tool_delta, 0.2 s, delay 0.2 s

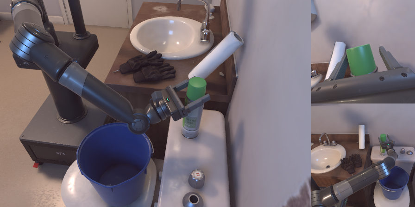R 142 506 589, 88 -36 30, 33 0 -95, 82. Camera 1023, 0 70 72, 100 0 0

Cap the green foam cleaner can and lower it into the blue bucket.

R498498499498462501505
